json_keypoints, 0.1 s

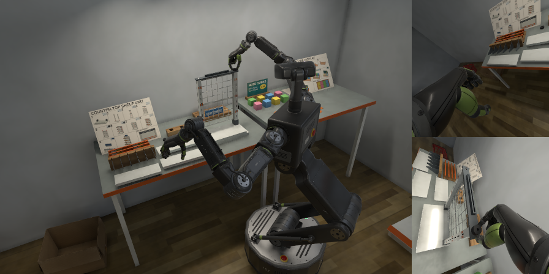R 551 -300 1191, 0 0 -100, 90 44 0, 7, tips 10 32 124, 16 64 125, 7 44 70, -10 41 63, -21 41 56. L 379 503 1050, 9 2 -100, -96 -27 -9, 56, tips 15 -11 124, 21 -82 125, 4 -83 125, -13 -82 122, -27 -85 109. Base. Camera -404 1220 1798, 54 -65 -53, -80 -60 -7
{"right": {"points": [550.6, -299.9, 1310.8, 538.9, -306.0, 1190.7, 563.5, -294.0, 1190.8], "thumb": [9.6, 32.0, 124.1], "index": [15.9, 64.5, 125.1], "middle": [6.6, 44.4, 69.9], "ring": [-10.2, 41.2, 62.5], "little": [-21.4, 40.9, 56.3]}, "left": {"points": [367.6, 501.0, 1169.1, 341.9, 493.3, 1046.1, 415.2, 513.6, 1053.2], "thumb": [14.8, -10.9, 124.2], "index": [20.8, -82.0, 125.0], "middle": [4.1, -82.7, 125.3], "ring": [-12.7, -82.4, 122.0], "little": [-27.4, -84.6, 109.3]}, "base": [0.0, 0.0, 0.000]}

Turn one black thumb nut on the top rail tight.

{"right": {"points": [550.4, -300.2, 1310.9, 535.2, -307.9, 1190.9, 566.6, -292.8, 1191.0], "thumb": [16.3, 27.5, 124.2], "index": [13.9, 71.5, 125.0], "middle": [6.6, 44.3, 70.0], "ring": [-10.3, 41.2, 62.7], "little": [-21.1, 40.9, 56.3]}, "left": {"points": [367.3, 500.6, 1169.3, 341.6, 493.0, 1046.2, 415.1, 513.3, 1053.5], "thumb": [14.9, -10.4, 124.4], "index": [20.8, -82.5, 125.1], "middle": [3.7, -83.2, 125.0], "ring": [-12.7, -81.8, 121.9], "little": [-27.5, -84.8, 108.8]}, "base": [0.2, 0.1, 0.000]}
